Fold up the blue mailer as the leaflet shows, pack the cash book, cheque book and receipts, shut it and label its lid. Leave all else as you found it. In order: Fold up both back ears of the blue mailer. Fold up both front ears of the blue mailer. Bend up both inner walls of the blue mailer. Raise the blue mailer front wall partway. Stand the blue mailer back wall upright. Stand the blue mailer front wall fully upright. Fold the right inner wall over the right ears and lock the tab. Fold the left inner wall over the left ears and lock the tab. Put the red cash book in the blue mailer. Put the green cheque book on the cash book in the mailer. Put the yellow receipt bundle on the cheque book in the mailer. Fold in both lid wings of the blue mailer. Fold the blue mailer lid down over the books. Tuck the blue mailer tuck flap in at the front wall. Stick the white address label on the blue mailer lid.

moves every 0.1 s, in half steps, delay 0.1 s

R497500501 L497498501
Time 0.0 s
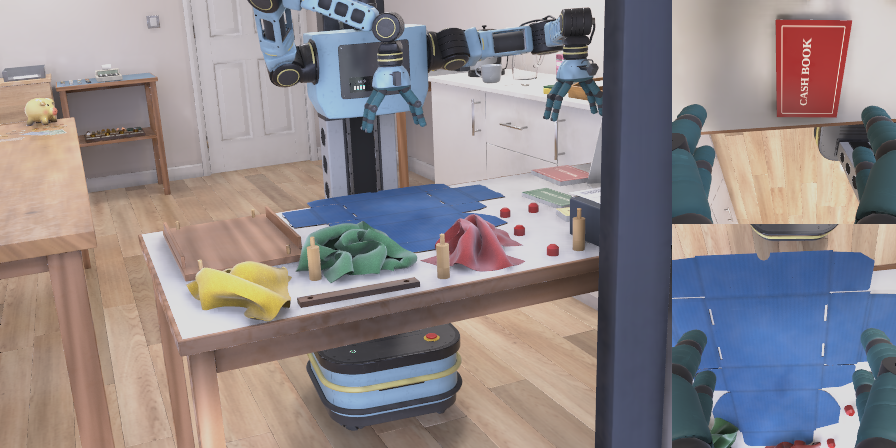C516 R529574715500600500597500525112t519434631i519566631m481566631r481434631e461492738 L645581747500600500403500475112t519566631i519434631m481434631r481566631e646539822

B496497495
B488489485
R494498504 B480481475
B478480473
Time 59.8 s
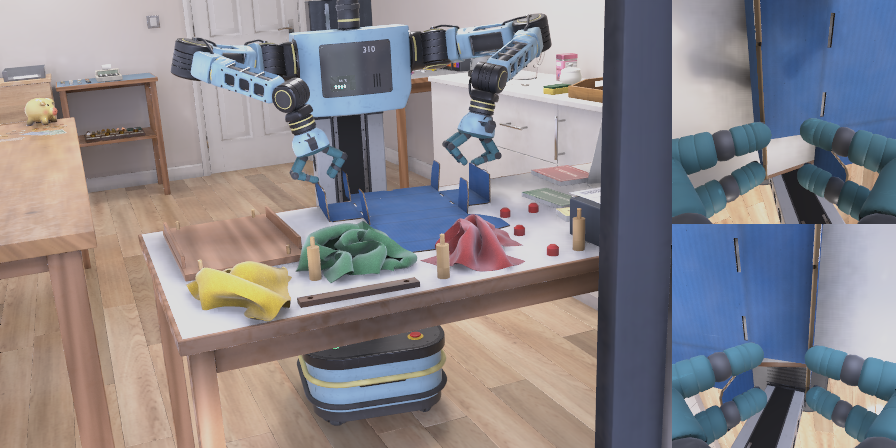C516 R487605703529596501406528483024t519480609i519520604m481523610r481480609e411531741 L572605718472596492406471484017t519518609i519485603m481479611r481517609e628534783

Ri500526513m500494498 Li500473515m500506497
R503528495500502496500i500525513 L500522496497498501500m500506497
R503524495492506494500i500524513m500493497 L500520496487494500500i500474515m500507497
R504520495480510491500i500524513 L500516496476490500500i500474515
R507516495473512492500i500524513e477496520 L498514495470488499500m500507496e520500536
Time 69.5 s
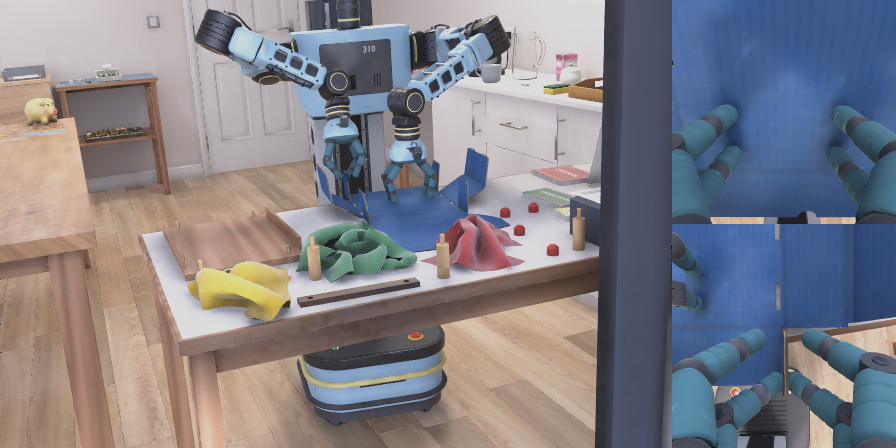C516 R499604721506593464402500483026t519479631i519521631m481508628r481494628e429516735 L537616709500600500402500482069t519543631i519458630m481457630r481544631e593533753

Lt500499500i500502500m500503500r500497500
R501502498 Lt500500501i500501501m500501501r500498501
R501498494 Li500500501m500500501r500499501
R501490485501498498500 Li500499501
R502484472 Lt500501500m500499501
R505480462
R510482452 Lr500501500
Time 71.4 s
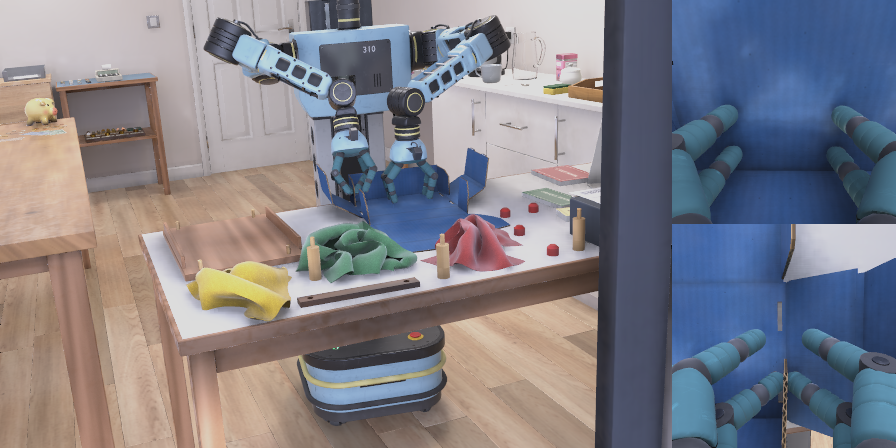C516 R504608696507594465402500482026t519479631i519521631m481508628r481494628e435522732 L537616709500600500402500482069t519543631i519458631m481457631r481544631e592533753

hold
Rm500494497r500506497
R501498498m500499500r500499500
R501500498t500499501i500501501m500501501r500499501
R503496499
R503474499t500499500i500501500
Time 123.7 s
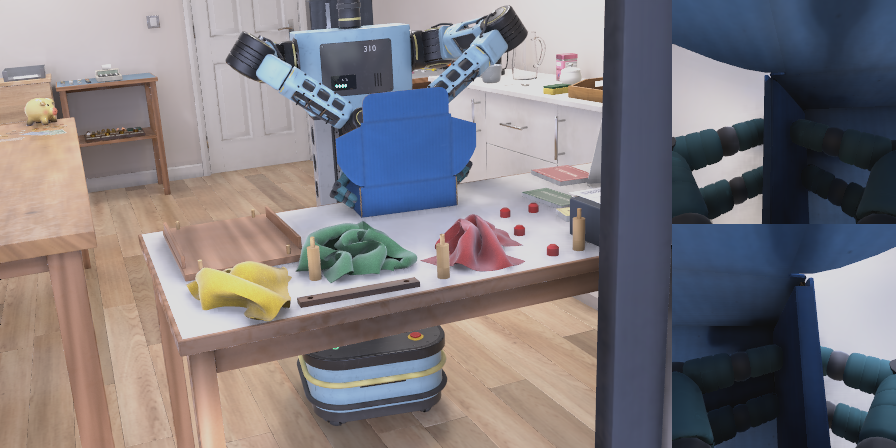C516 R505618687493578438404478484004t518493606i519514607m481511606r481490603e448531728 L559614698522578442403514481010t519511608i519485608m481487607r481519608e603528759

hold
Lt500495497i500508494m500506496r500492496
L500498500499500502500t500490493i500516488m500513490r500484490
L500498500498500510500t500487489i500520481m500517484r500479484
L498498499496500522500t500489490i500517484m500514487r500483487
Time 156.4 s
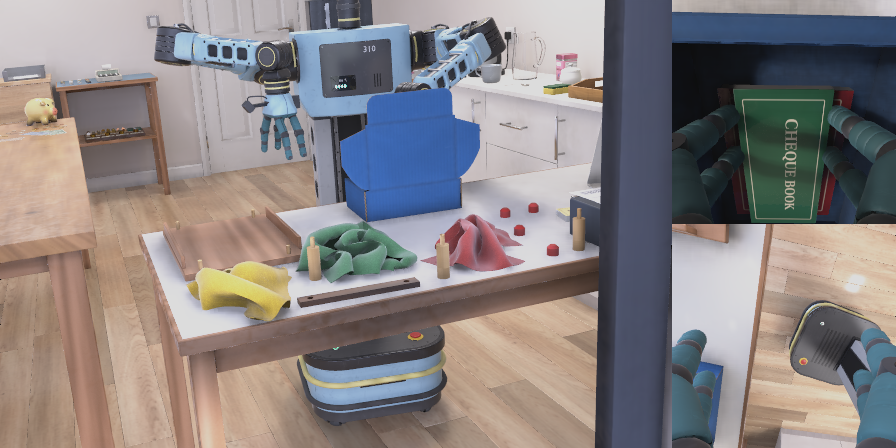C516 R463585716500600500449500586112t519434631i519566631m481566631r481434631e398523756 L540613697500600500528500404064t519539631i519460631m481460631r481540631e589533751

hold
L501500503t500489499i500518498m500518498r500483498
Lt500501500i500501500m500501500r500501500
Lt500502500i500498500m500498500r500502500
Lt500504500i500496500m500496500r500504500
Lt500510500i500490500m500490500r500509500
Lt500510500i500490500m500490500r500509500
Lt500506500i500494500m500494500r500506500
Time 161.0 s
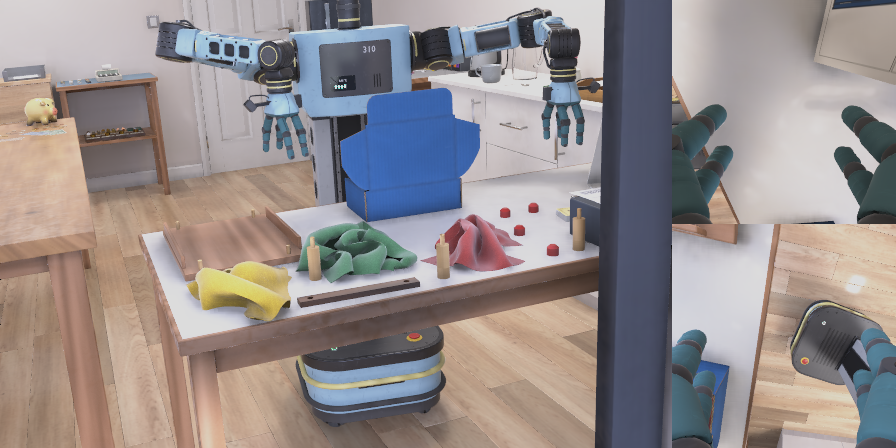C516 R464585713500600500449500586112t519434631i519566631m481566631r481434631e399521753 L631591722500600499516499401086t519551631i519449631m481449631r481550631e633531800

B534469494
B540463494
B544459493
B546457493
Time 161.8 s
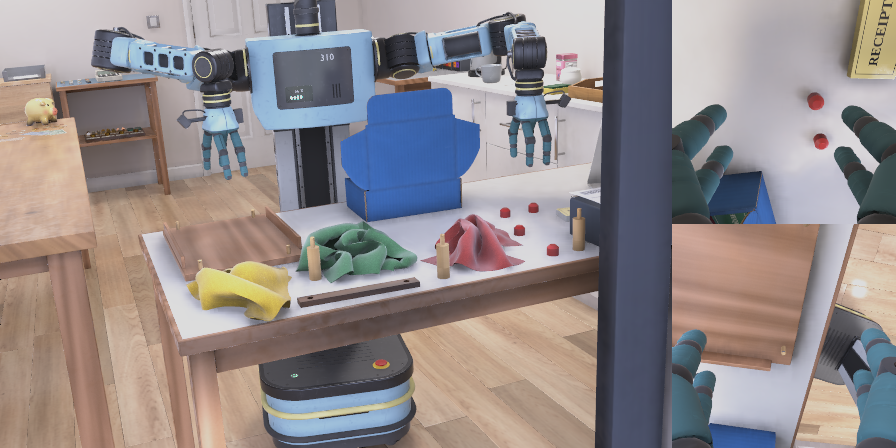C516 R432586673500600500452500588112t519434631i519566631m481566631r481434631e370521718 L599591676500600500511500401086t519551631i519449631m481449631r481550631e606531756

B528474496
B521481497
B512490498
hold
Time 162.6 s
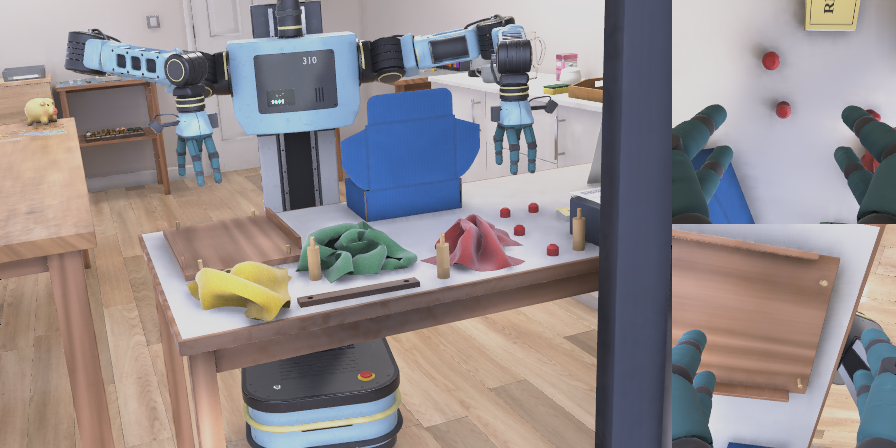C516 R422585662500600500453500589112t519434631i519566631m481566631r481434631e359521705 L589591662500600500510500401086t519551631i519449631m481449631r481550631e595531739

hold
hold
hold
hold
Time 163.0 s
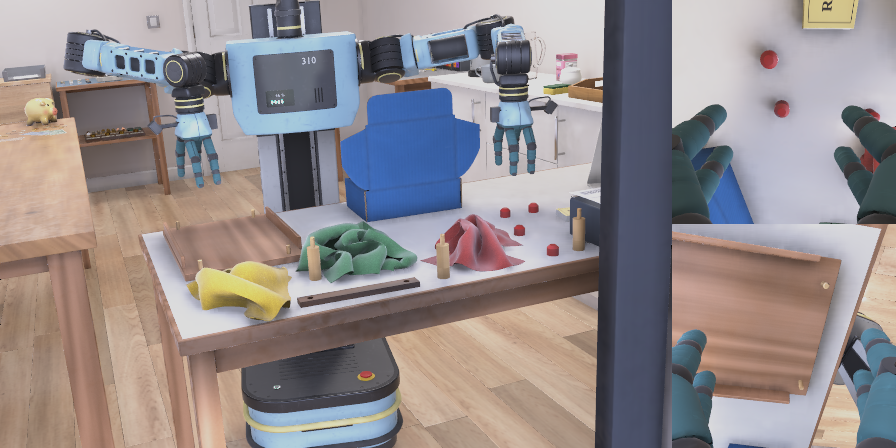C516 R422585661500600500453500589112t519434631i519566631m481566631r481434631e359521704 L589591662500600500510500401086t519551631i519449631m481449631r481550631e595531738

hold
L554498503t500505500i500495500m500495500r500505500
L612498507t500514500i500485500m500485500r500516500
L655500510t500514500r500515500
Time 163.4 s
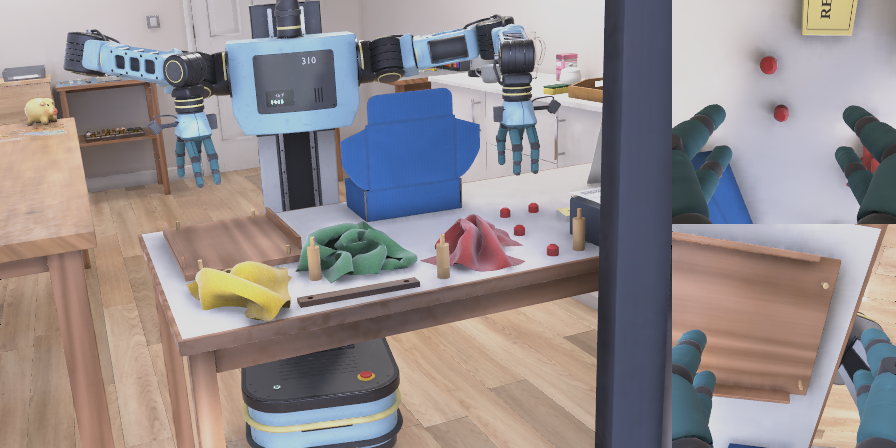C516 R421585661500600500453500589112t519434631i519566631m481566631r481434631e359521704 L593591662500600500510500401091t519554631i519447631m481447631r481553631e595531738

L666506510500502500500
L645530507
L612550502
L569546500
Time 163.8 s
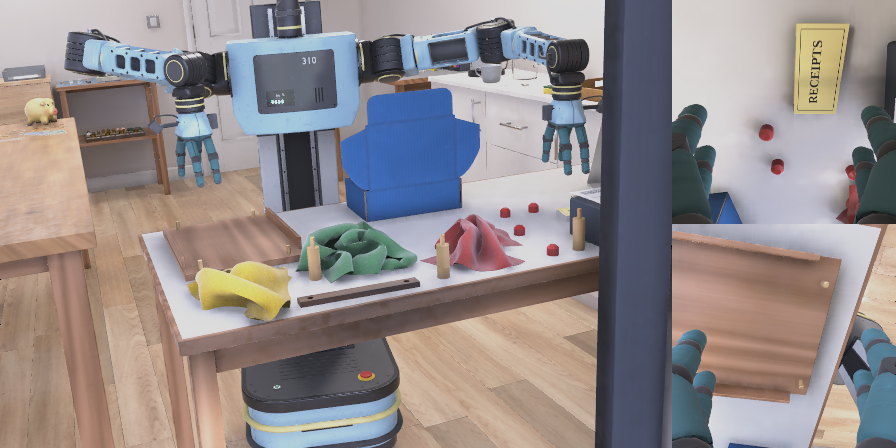C516 R422585661500600500453500589112t519434631i519566631m481566631r481434631e359521704 L618594663498600500510500400112t519566631i519434631m481434631r481566631e595533736

hold
L511510501
hold
L499500502
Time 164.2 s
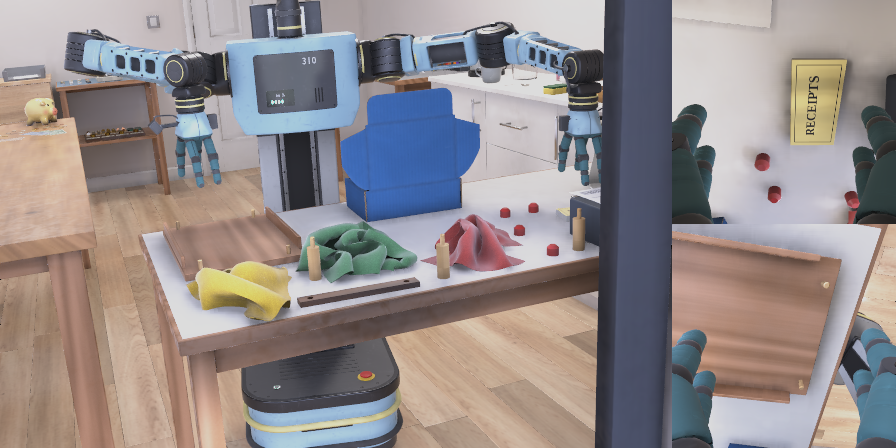C516 R422585661500600500453500589112t519434631i519566631m481566631r481434631e359521704 L624599662499600500509500400112t519566631i519434631m481434631r481566631e593535732

hold
L496512498
L492536494
L489556490500498500500
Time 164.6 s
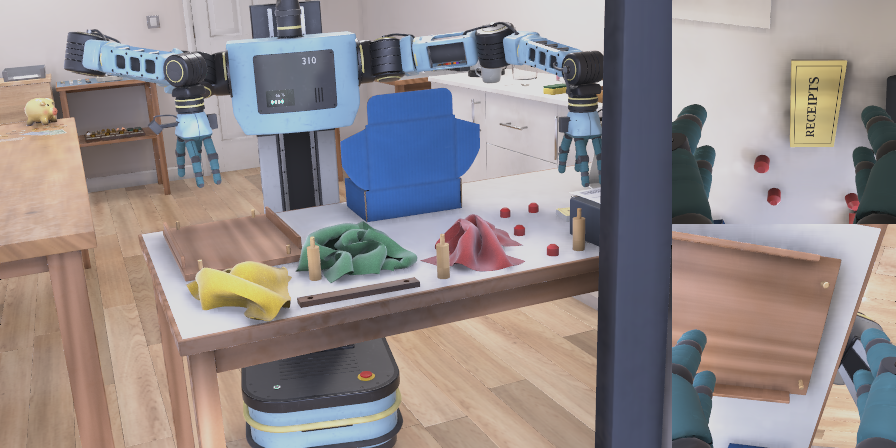C516 R422585661500600500453500589112t519434631i519566631m481566631r481434631e359521704 L624600662500600500509500400112t519566631i519434631m481434631r481566631e593535732

L491562487
L496560485
L498554486
Re501502498 L500546491e487514472
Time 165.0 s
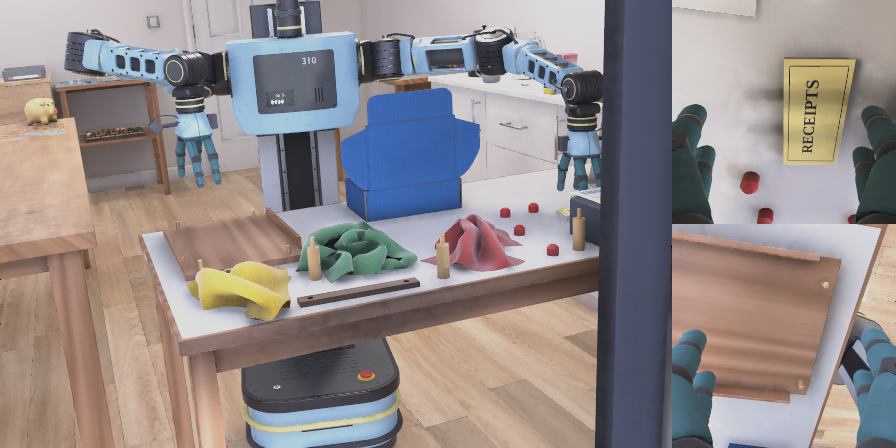C516 R422585661500600500453500589112t519434631i519566631m481566631r481434631e359521704 L623610659499600500510500401112t519566631i519434631m481434631r481566631e592538728

L498538495
L499526497
hold
hold
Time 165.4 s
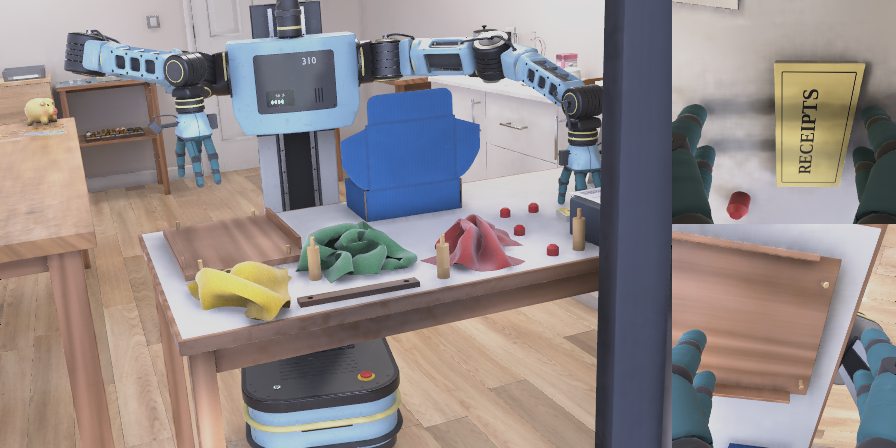C516 R422585661500600500453500589112t519434631i519566631m481566631r481434631e359522704 L623616658499600500510500401112t519566631i519434631m481434631r481566631e590540724

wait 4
L498498504
hold
hold
hold
Lt500488500i500512500m500512500r500488500
hold
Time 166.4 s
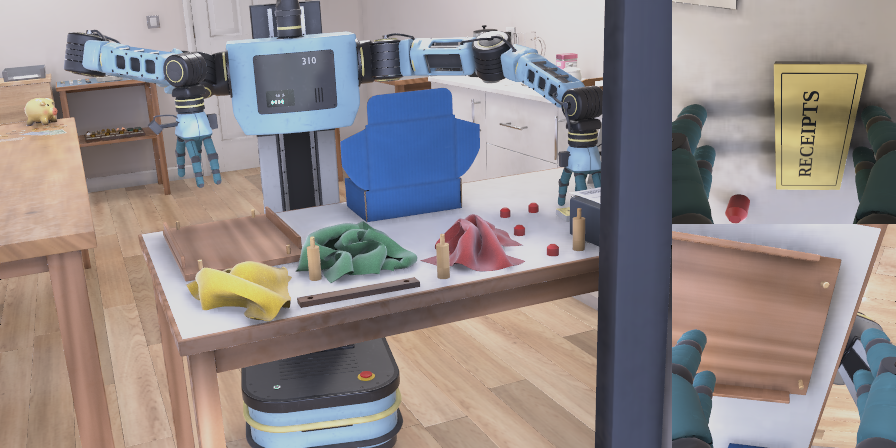C516 R422585661500600500453500589112t519434631i519566631m481566631r481434631e359522704 L623617658500600500510500401112t519565631i519434631m481435631r481566631e590541724

Lt500489499i500511499m500511499r500489499
Lt500489499i500510499m500510499r500490499
Lt500488500i500511500m500511500r500489500
Lt500487500i500512500m500512500r500488500
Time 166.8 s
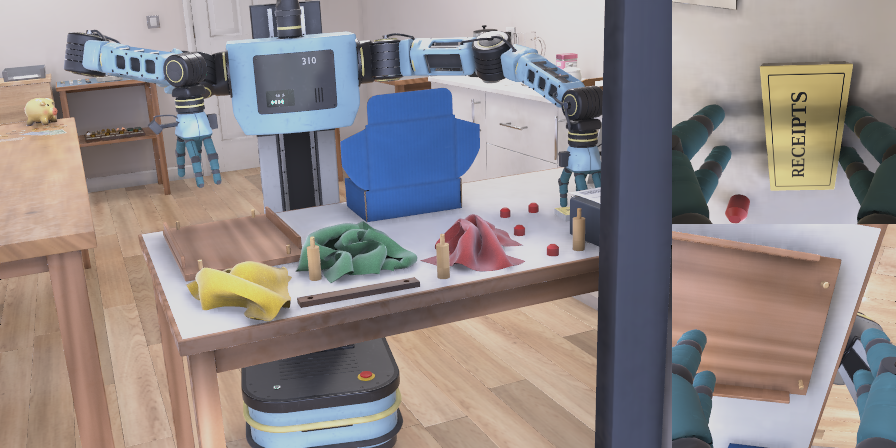C516 R422585661500600500453500589112t519434631i519566631m481566631r481434631e359522704 L624617658500600500510500401084t519549631i519449631m481449631r481551631e590541724

Lt500487500i500512500m500512500r500488500
Lt500488500i500511500m500512500r500489500
Lt500488500i500512500m500512500r500488500
Lt500495500i500512500m500512500r500488500
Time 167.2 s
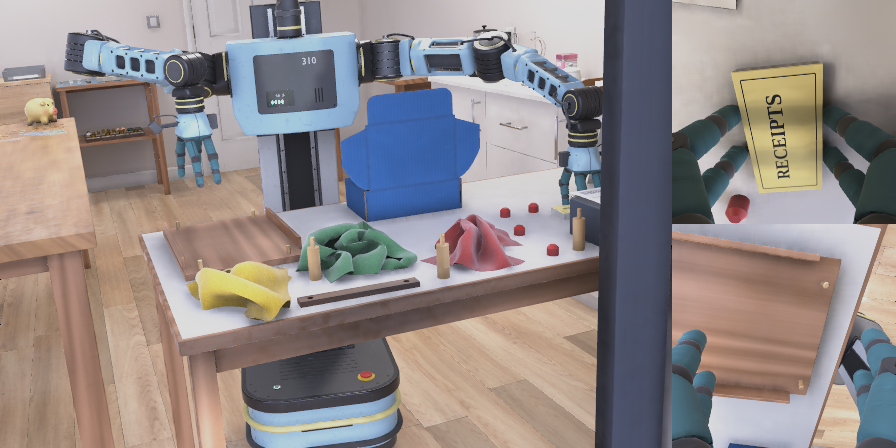C516 R422585661500600500453500589112t519434631i519566631m481566631r481434631e359522704 L624617658500600500510500401056t519534631i519462631m481463631r481538631e590541724

Li500506499m500505499r500495499
Lt500488498i500520497m500517497r500483497
Lt500480495i500532492m500529492r500470492
Lt500477493i500535489m500532489r500466490
hold
Lt500479494i500535489
hold
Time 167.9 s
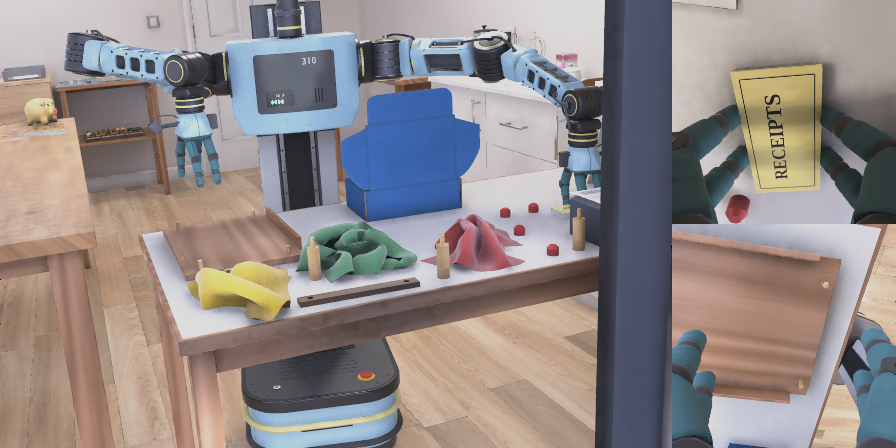C516 R422585661500600500453500589112t519434631i519566631m481566631r481434631e359522704 L624617658500600500510500401052t519532630i519464631m481467631r481535631e590541724

Lm500532490
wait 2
L497476507
L497452512
L496416518
L489388523
L466380524
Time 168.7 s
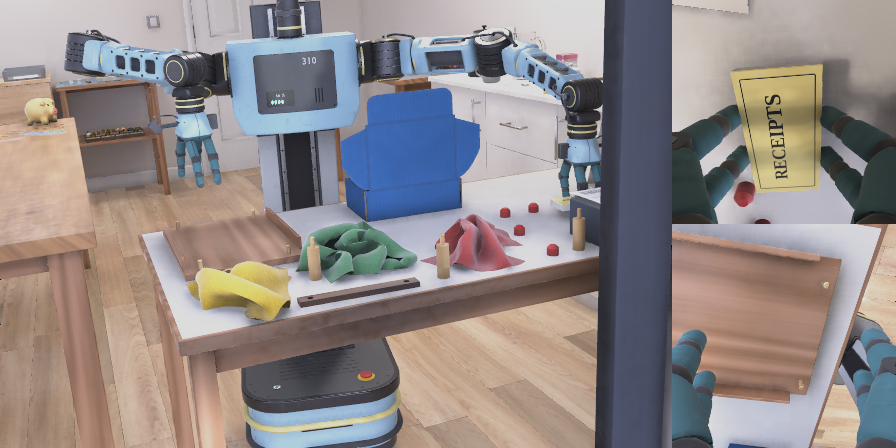C516 R422585661500600500453500589112t519434631i519566631m481566631r481434631e359522704 L623611659500600500510500401052t519532630i519464631m481467631r481535631e592538728

L437390521
L398422514500498500500
L367456505
L349480501502498501500e503490517
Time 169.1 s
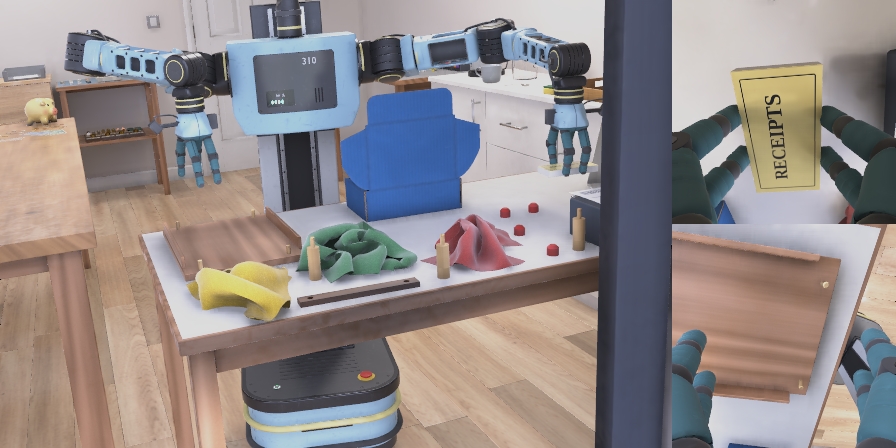C516 R422585661500600500453500589112t519434631i519566631m481566631r481434631e359522704 L615593663500600499511499401052t519532630i519464631m481467631r481535631e595533737

L348492498502498501500e499490502
L389496500e497490496
L437498503
L474500503
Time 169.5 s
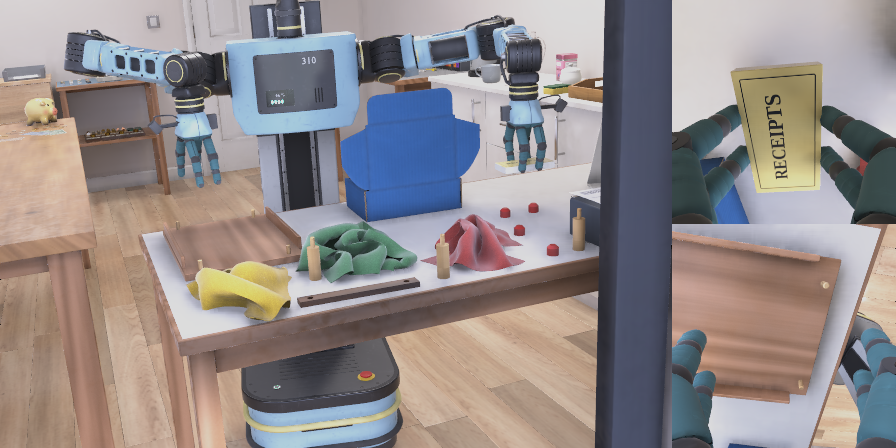C516 R422585661500600500453500589112t519434631i519566631m481566631r481434631e359521704 L593591662501600500512500401052t519532630i519464631m481467631r481535631e595532739

L490500502
hold
hold
B498502501
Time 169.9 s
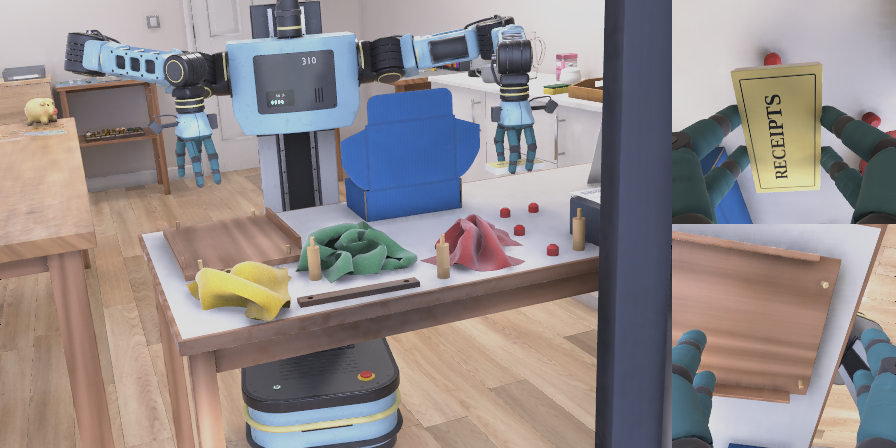C516 R422585661500600500453500589112t519434631i519566631m481566631r481434631e359522704 L589591663500600500512500401052t519532630i519464631m481467631r481535631e595531739

B490509506
B480519512
B471527518
B464534522
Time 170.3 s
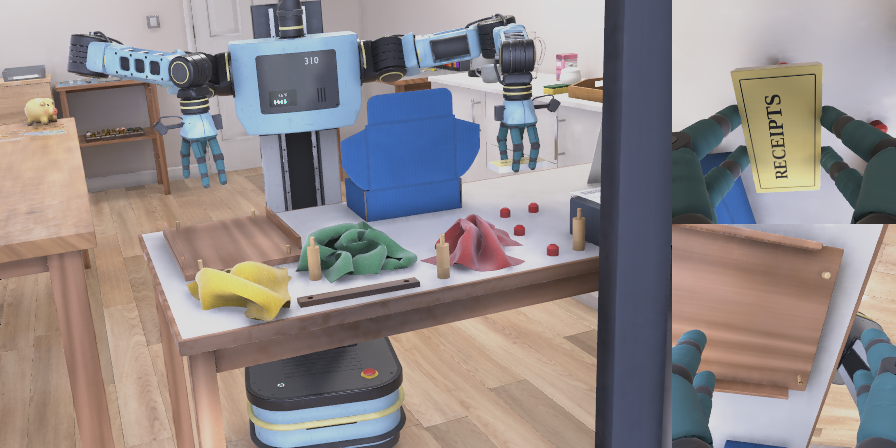C516 R426586664501600501452500588112t519434631i519566631m481566631r481434631e363522707 L594591668501600501514501401052t519532630i519464631m481467631r481535631e599531746

B458539525
B456541527
B457539527
B460536525
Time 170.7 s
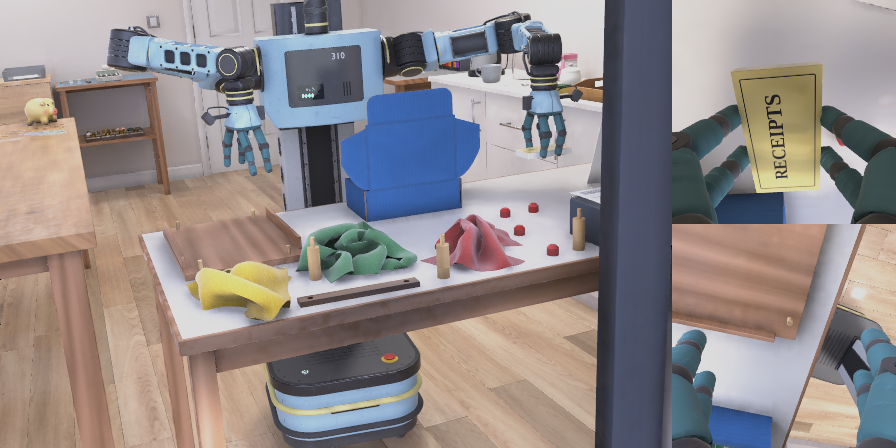C516 R449585682500600500446500584112t519434631i519566631m481566631r481434631e382522719 L616591699500600500521500402052t519532630i519464631m481467631r481535631e614531775

B465531521
B474525516
B484516510
B493506504
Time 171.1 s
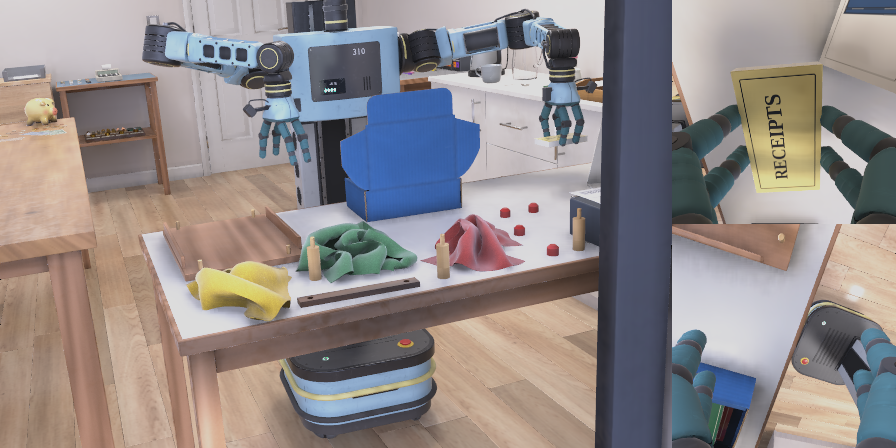C516 R466585698500600500440500580112t519434631i519566631m481566631r481434631e397522730 L632591726500600500527500404052t519532630i519464631m481467631r481535631e625531801

hold
L495496497
hold
hold
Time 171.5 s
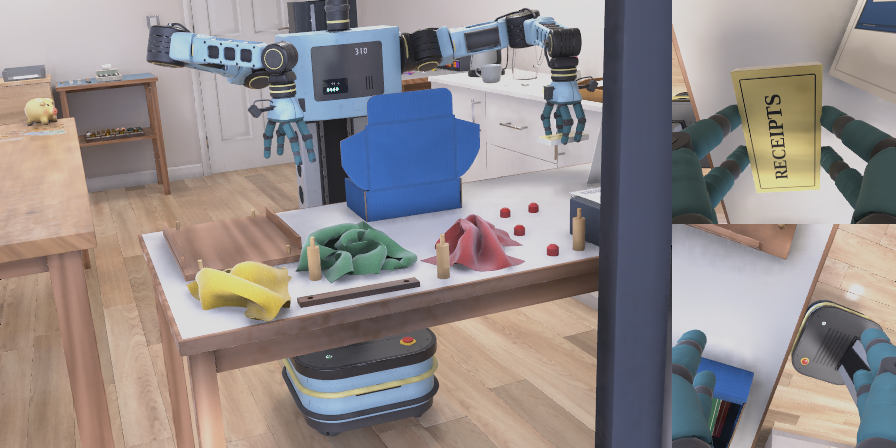C516 R467586699500600501440500580112t519434631i519566631m481566631r481434631e399522732 L632591728500600500528500404052t519532630i519464631m481467631r481535631e626531804

hold
hold
hold
L447498486
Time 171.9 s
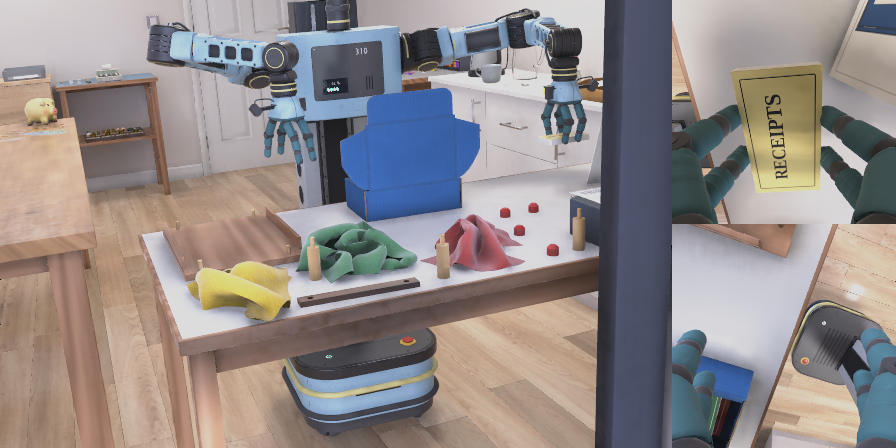C516 R468585699500600500440500580112t519434631i519566631m481566631r481434631e399522732 L633591728500600500528500404052t519532630i519464631m481467631r481535631e626531805

L397498471
L356498458
L341498453e483472434
L336498453e475468422
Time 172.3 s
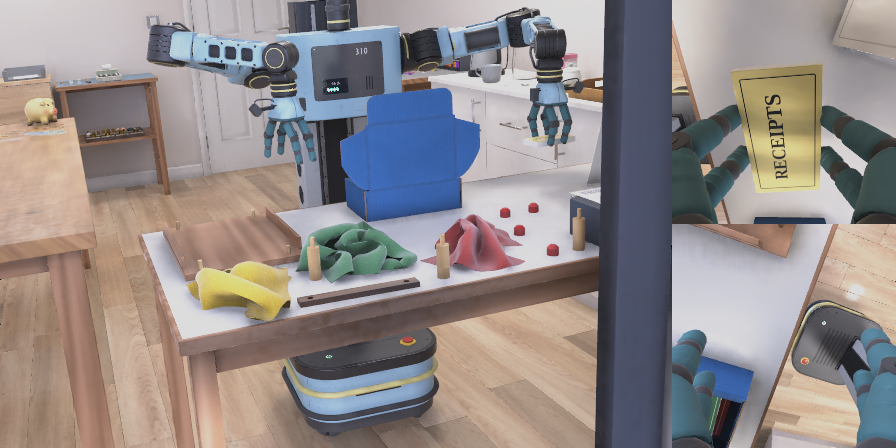C516 R468585699500600500440500580112t519434631i519566631m481566631r481434631e399522732 L624591725500600500528500404052t519532630i519464631m481467631r481535631e626530801

L335498455e468468414
L335498455e459470405
L335498455e450474401
L335500455e439476396
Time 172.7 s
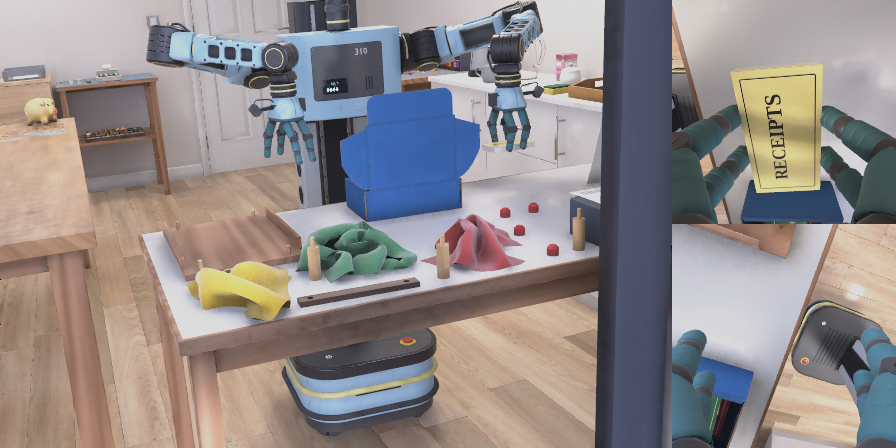C516 R468585699500600500440500580112t519434631i519566631m481566631r481434631e399522732 L594591716501600500528500404052t519532630i519464631m481467631r481535631e621525787

L334500454
L334500454
L335498452
L336500453
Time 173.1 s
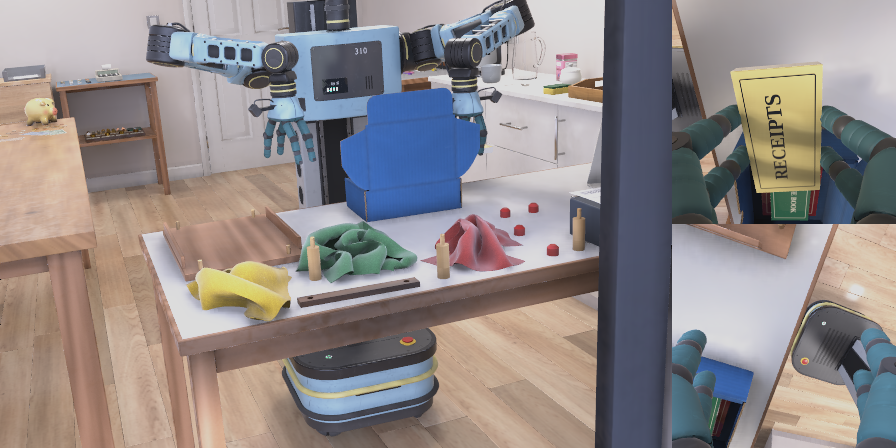C516 R468585699500600500440500580112t519434631i519566631m481566631r481434631e399521732 L568591708501600500528500404052t519532630i519464631m481467631r481535631e610521770

L338500454
L350510453
L371520454
L412518467
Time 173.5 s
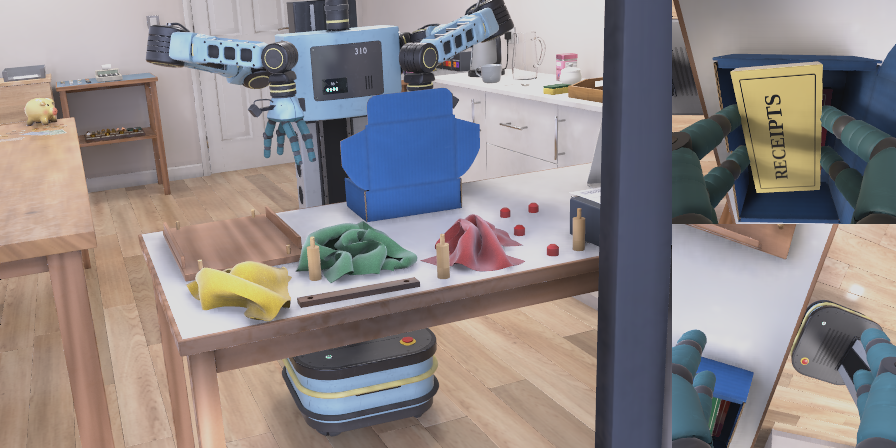C516 R467585699500600500440500580112t519434631i519566631m481566631r481434631e399521732 L542592700501600501528500404052t519532630i519464631m481467631r481535631e593521755

hold
hold
L497500501
hold
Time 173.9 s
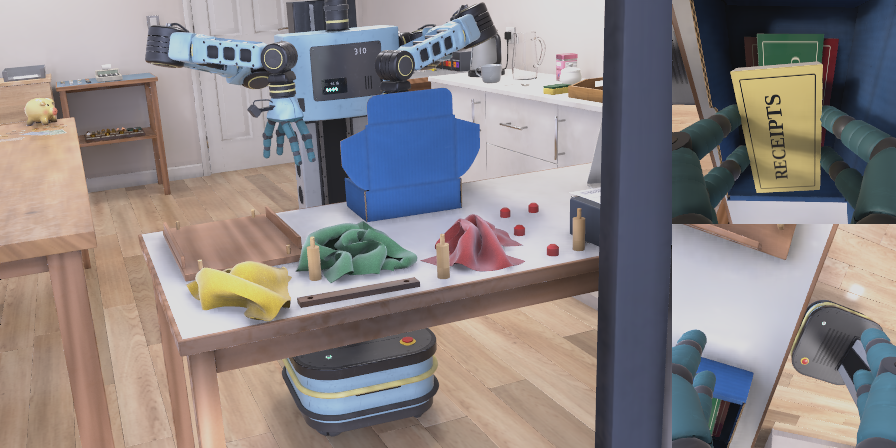C516 R467585699500600500440500580112t519434631i519566631m481566631r481434631e399521732 L531594696501600501528500404052t519532630i519464631m481467631r481535631e584524750

hold
hold
hold
L504500502
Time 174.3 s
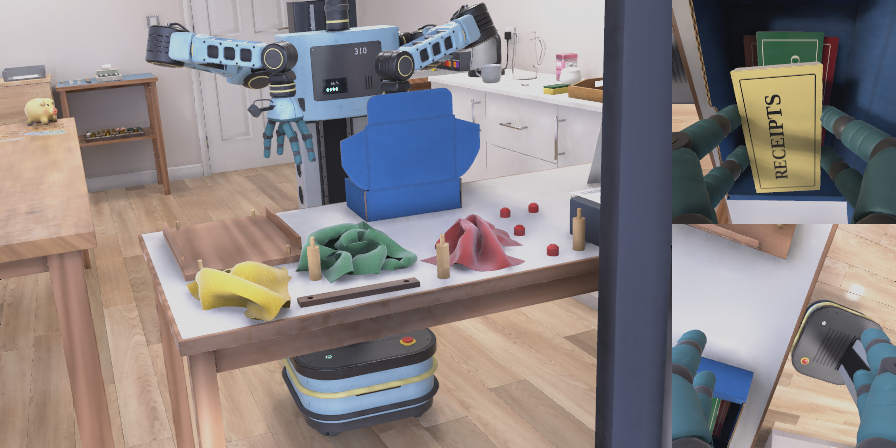C516 R467585699500600500440500580112t519434631i519566631m481566631r481434631e399522732 L531594696500600500528500404052t519532630i519464631m481467631r481535631e583524749

hold
hold
hold
L504520497500502500500e493506497
L503544493
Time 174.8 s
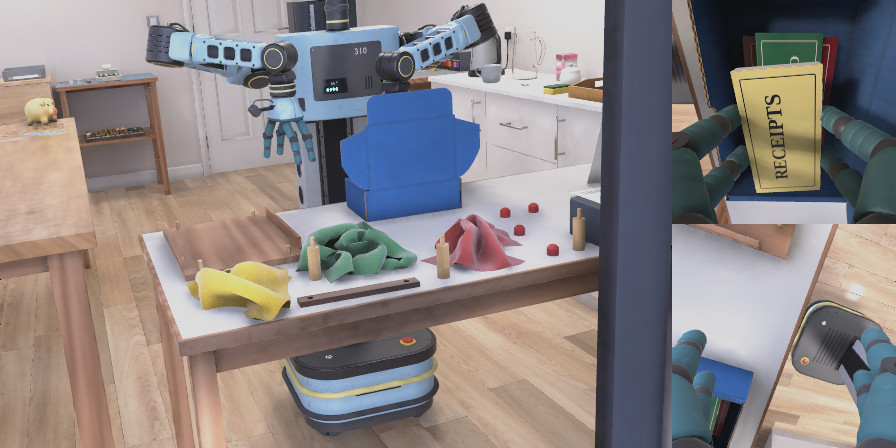C516 R467585699500600500440500580112t519434631i519566631m481566631r481434631e399522732 L531595696500600500528500404052t519532630i519464631m481467631r481535631e584524749

L503566493
L502574496500502500500
L502568501
L501552503
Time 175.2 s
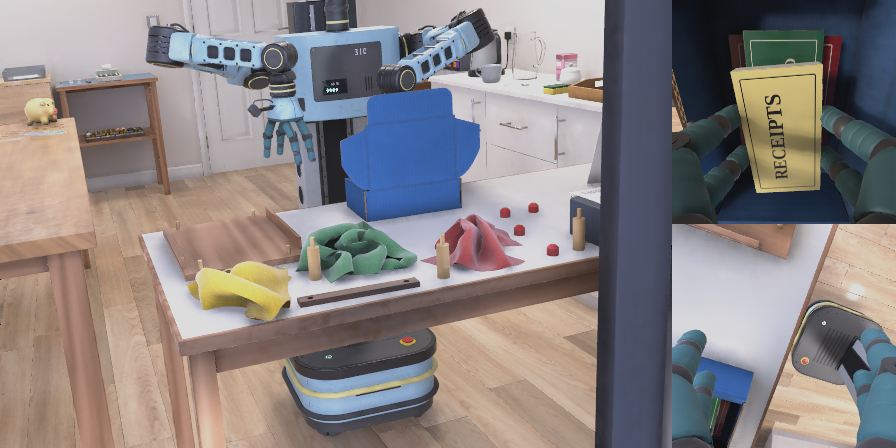C516 R467585699500600500440500580112t519434631i519566631m481566631r481434631e399522732 L531604694500600501527501404052t519532630i519464631m481467631r481535631e582528748

L501532503
L501514503
hold
hold
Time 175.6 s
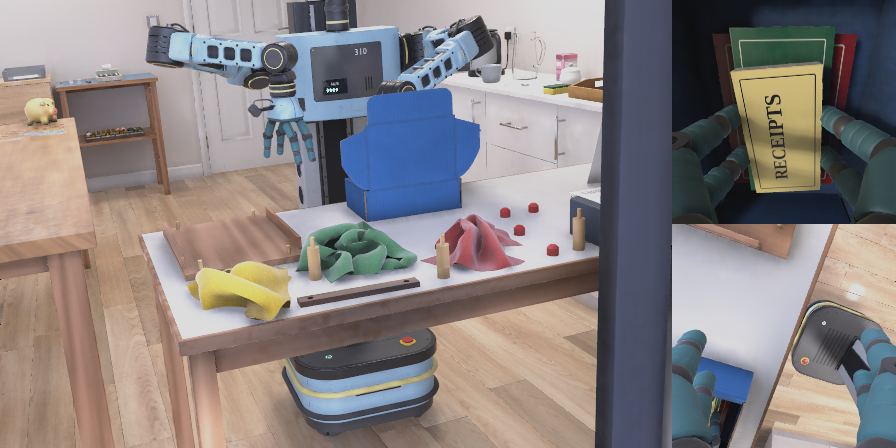C516 R467585699500600500440500580112t519434631i519566631m481566631r481434631e399522732 L531611694500600501527501404052t519532630i519464631m481467631r481535631e581531747

hold
Rt500512500i500488500m500487500r500512500 Lt500489498i500518497m500517497r500483497
Lt500501500i500501500m500501500r500501500
Rt500511500i500489500m500488500r500511500 Lt500502500i500498500m500498500r500502500
Rt500510499i500490499m500489499r500511499 Lt500504500i500496500m500496500r500504500
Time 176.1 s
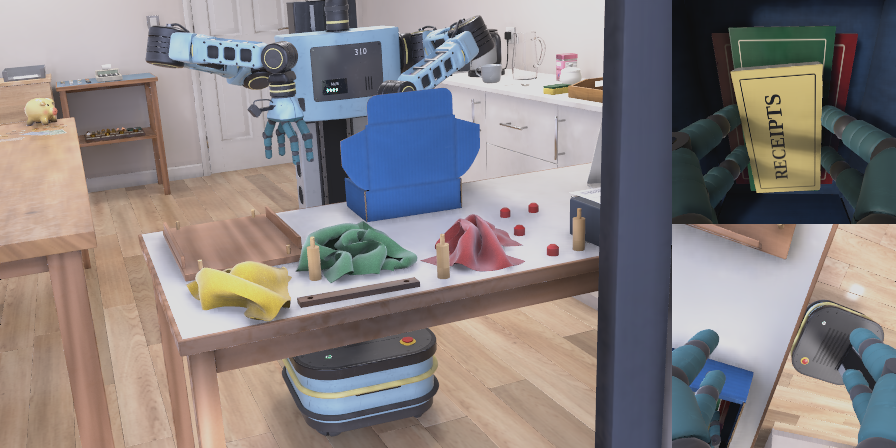C516 R467585699500600500440500580095t519445631i519556632m481556631r481444631e399522732 L531611694500600501527500404055t519533631i519462631m481466631r481537631e581531747

Rt500511500i500490500m500488500r500511500 Lt500511500i500490500m500490500r500509500
Rt500511500i500490500m500488500r500511500 Lt500512500i500490500m500489500r500510500
Rt500512500i500489500m500488500r500512500 Lt500507500i500496500m500493500r500505500
Rt500511500i500489500m500488500r500512500
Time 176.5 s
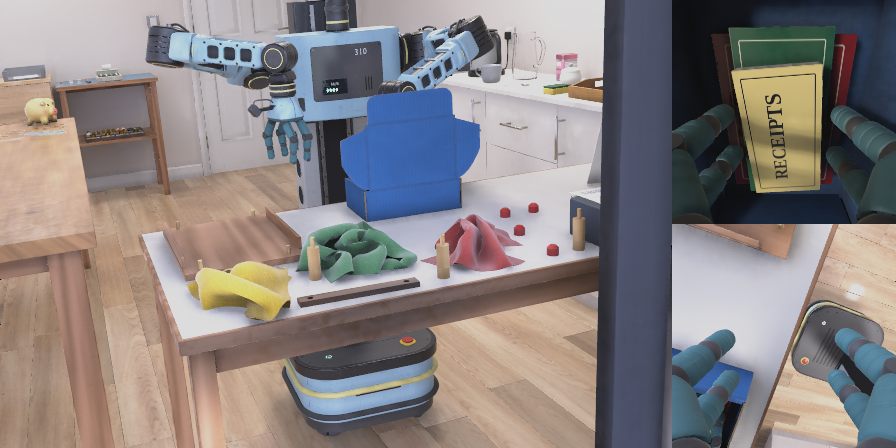C516 R467585699500600500440500580074t519456631i519546632m481544631r481454631e399522732 L531611694500600500527500404072t519543631i519455631m481458631r481544631e581531747

Rt500512500i500489500m500488500r500512500 Li500502500r500499500
Rt500511500i500489500m500488500r500512500
Rt500505500i500489500m500495500r500505500
Rt500504500i500494500m500495500r500505500
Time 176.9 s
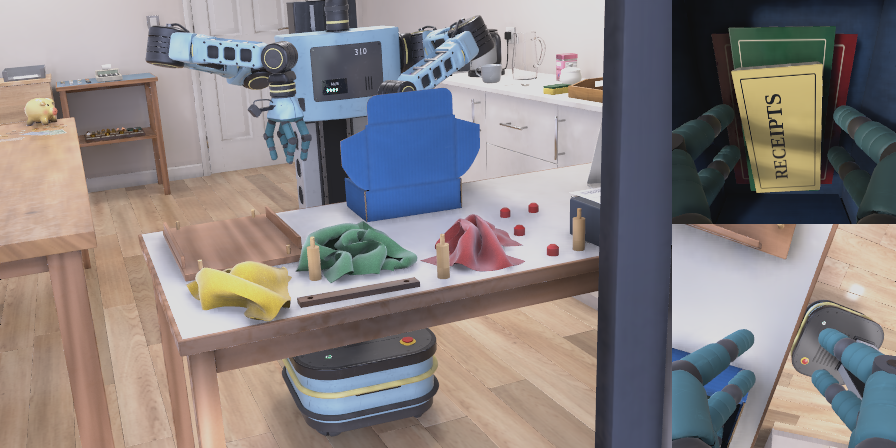C516 R467585699500600500440500580045t519472631i519532632m481529631r481469631e399522732 L531611694500600500527500404074t519545631i519455631m481455631r481545631e581531747

Ri500498499m500498499
Rt500507498i500492498m500491498r500510498
R507490499500484500500t500501500i500498500m500499500r500502500 L500478504
R517476493500458500500t500499500i500499500 L500440509
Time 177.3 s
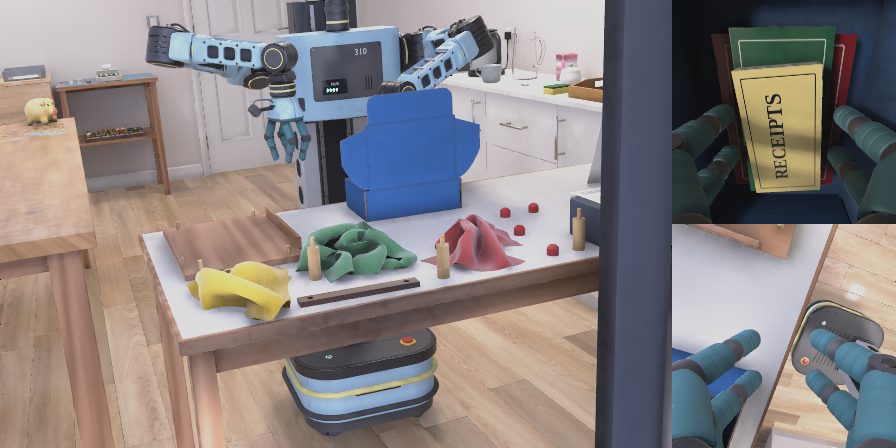C516 R467585699500600500439500579033t519476630i519525631m481524630r481475631e399522732 L531610694500600501527500404074t519545631i519455631m481455631r481545631e581531747

R525464485500434500500 L499402521500504500500
R531456482498420499500r500499500 L497378539500508500500
R533454482498414499500e534478481 L511380543500532500500
R533454482498412499500e534480481 L536398535500566500500
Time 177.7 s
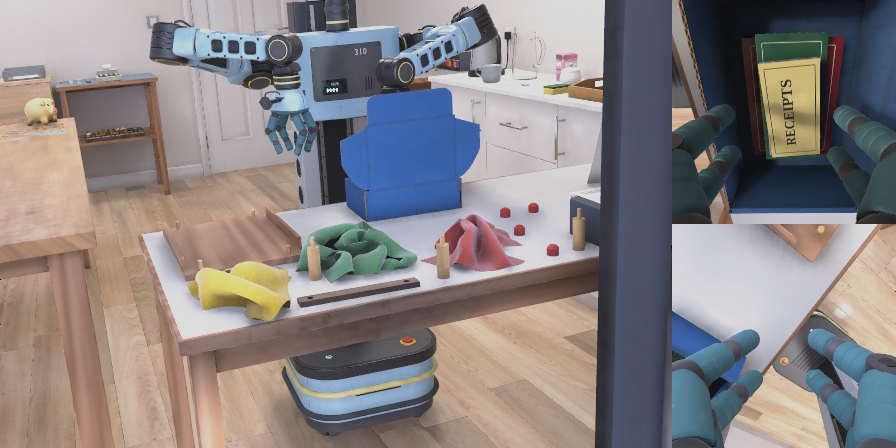C516 R471581697500600501419500558035t519474631i519526631m481526631r481474631e402520730 L531598697500600500525500403074t519545631i519455631m481455631r481545631e584525750

R534454481500410500500e535478481 L561418525500596500500
R534456481500410500500 L575430520502612501500
R534454481500410500500 L579436520502620501500
R534454481498412499500 L579438520500620500500
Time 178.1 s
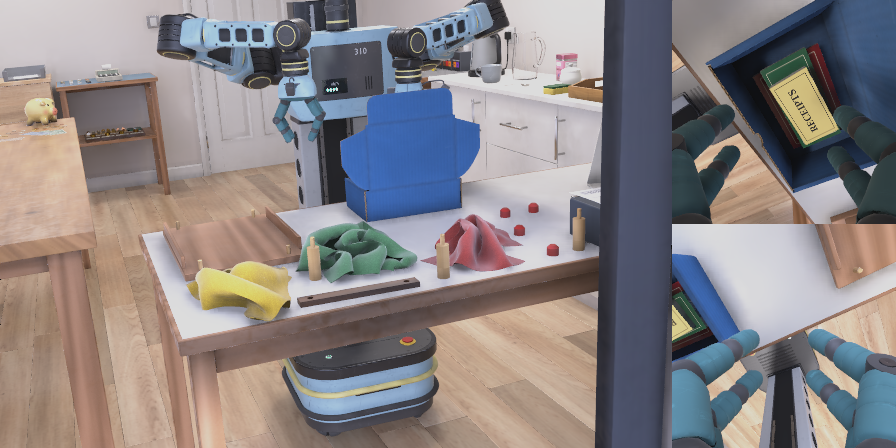C516 R476573693500600501401500511036t519474631i519526631m481526631r481474631e407517727 L538583701500600500481500402074t519545631i519455631m481455631r481545631e592519756

R533454482498412499500 L577440519500622500500
R533454482498412499500 L577440519501622498500e544496539
R534454481498410499500 L578440517501622498500e539494539
R532454480500410500500 L576442516501622498500
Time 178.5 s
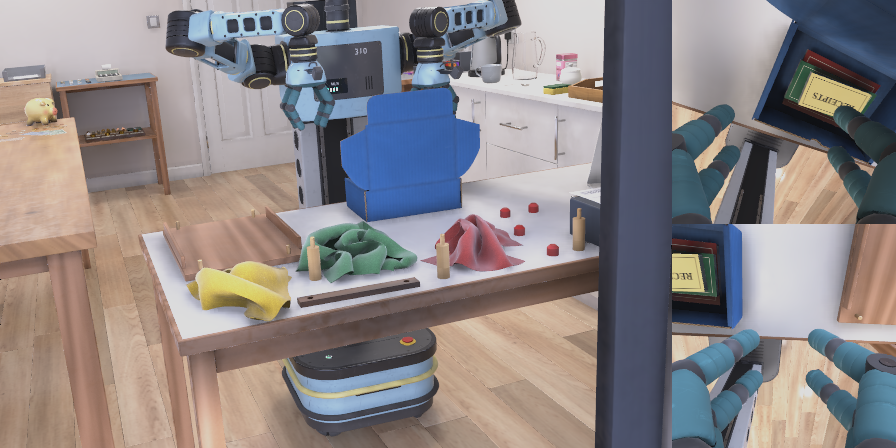C516 R482565689500600500410500456036t519474631i519526631m481526631r481474631e413515724 L553572705500600500418500443074t519545631i519455631m481455631r481545631e602519762

R533458478499410497500 L576442516500622500500
R534462474500412496500e541492484 L576442516500622500500
R537474464500412491500e542498482 L571446509499622502500
R538486452500412487500 L564452495498622504500
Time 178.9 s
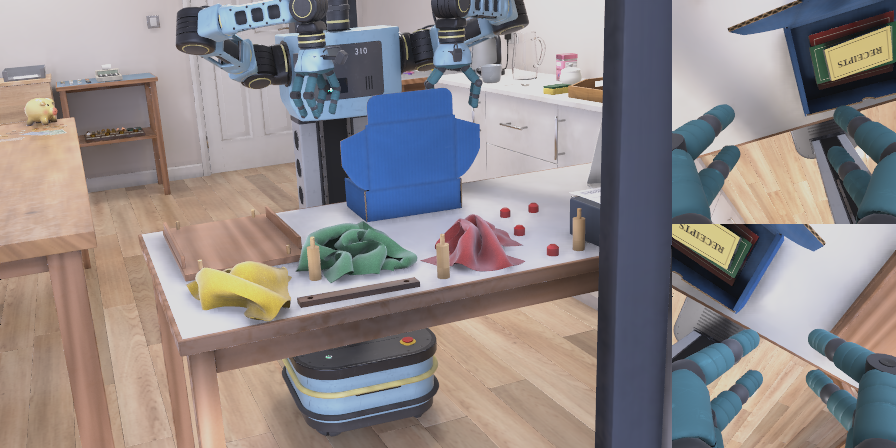C516 R487558685501600501443502418036t519474631i519526631m481526631r481474631e419514721 L565562707499600500400499509074t519545631i519455631m481455631r481545631e608519769

R539498441500414482500 L551466467494622508500
R541506433499414479500 L532486433490620515500
R541510429496414476500 L513502407485618522500
R543510429494414475500 L502514394479618525500
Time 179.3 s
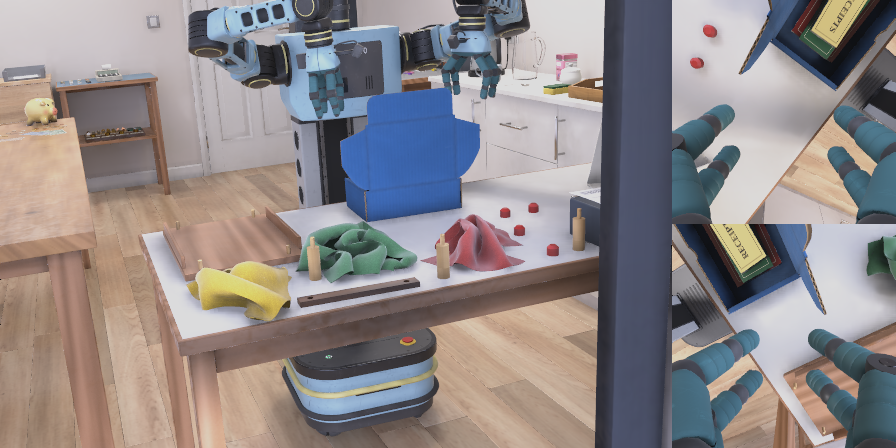C516 R494558675510599504489505401036t519474631i519526631m481526631r481474631e426516717 L573557700493600499429496570074t519545631i519455631m481455631r481545631e609520769

R534510443493430477500 L497516410479598521500
R521506466494456484500 L494512442482562514500
R509502486
hold
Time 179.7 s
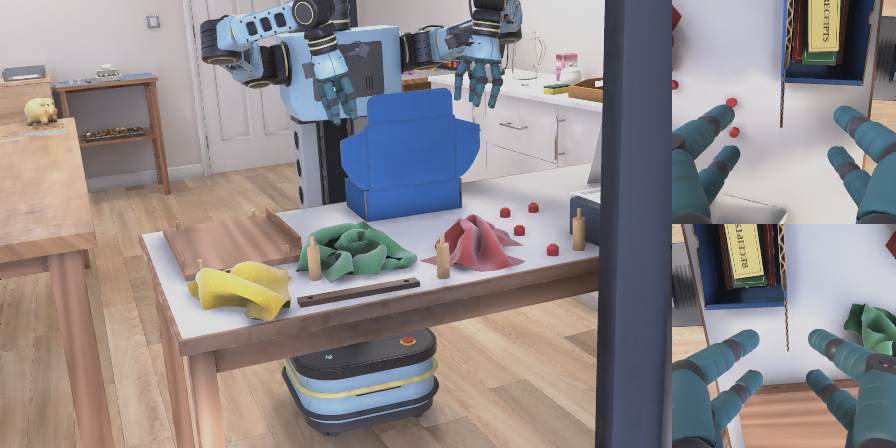C516 R500559666519598507525502403036t519474631i519526631m481526631r481474631e433520714 L573559686480598497471497596074t519545631i519455631m481455631r481545631e602525761

hold
hold
R506520501 L497520501500500500500t500493501i500505500m500505500r500494500
R513540502502500501500 L495540502502500501500t500487501i500511500m500511500r500488500
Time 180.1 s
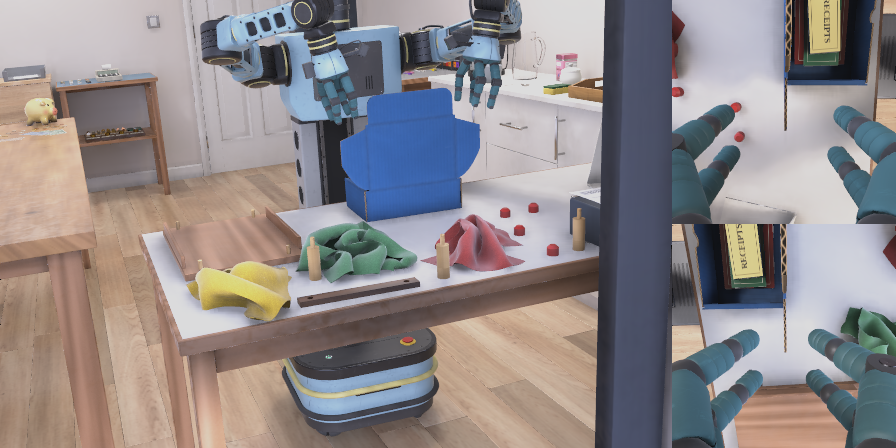C516 R500559666520598507526501404036t519474631i519526631m481526631r481474631e433521714 L572559686479598496474499596073t519544631i519455631m481455631r481545631e602525760

R515554505 L492554503t500488500i500511500m500511500r500488500e504516500
R517558506 L490558502t500488500i500511500m500511500r500488500
R514556507 L490556502t500495500i500511500m500511500r500494500
R512552508e504516495 L488552501t500495500i500505500m500505500r500495500
